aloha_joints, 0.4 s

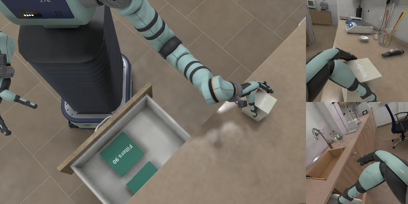R joints 113 49 -87 136 77 -110 -130, 445 -3 1167, 60 68 -41, 68 -71 -18, 81, tips 13 -10 103, 18 89 104, 3 90 105. L joints 15 32 38 99 5 -114 153, 345 707 989, 45 63 -63, 81 -58 0, 81, tips 13 10 103, 18 -89 104, 3 -89 105. Torso joints 274. Camera 649 359 1952, -30 -1 -95, 0 100 -1
[0.268, 0.551, 0.657, 1.726, 0.084, -1.991, 2.668, 1.00, 0.013, 0.010, 0.103, 0.018, -0.089, 0.104, 0.003, -0.089, 0.105, 1.973, 0.847, -1.522, 2.378, 1.351, -1.914, -2.265, 1.00, 0.013, -0.010, 0.103, 0.018, 0.089, 0.104, 0.003, 0.090, 0.105, 0.274]

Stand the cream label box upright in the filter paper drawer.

[0.267, 0.551, 0.657, 1.727, 0.084, -1.991, 2.668, 0.71, 0.013, -0.006, 0.104, 0.018, -0.072, 0.105, 0.003, -0.073, 0.105, 1.973, 0.847, -1.522, 2.378, 1.352, -1.914, -2.265, 1.00, 0.013, -0.010, 0.103, 0.018, 0.089, 0.104, 0.003, 0.090, 0.105, 0.274]
